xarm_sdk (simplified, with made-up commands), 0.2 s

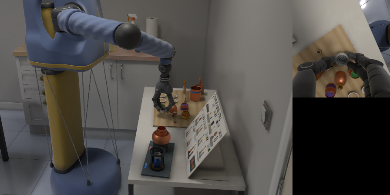R 642 -132 77, 0 0 -100, -94 35 0, 34, tips 0 -29 176, 15 28 178, -15 28 178. Base. Camera 1087 -1845 994, -28 86 -43, 95 32 2
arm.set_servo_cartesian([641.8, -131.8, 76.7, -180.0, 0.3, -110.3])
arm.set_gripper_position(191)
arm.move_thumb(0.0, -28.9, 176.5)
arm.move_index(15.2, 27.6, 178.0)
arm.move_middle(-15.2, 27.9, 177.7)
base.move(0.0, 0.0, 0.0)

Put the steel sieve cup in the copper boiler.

arm.set_servo_cartesian([649.8, -164.4, 116.5, -180.1, 0.3, -116.3])
arm.set_gripper_position(109)
arm.move_thumb(0.0, -25.5, 175.7)
arm.move_index(15.2, 25.8, 177.4)
arm.move_middle(-15.2, 25.0, 177.2)
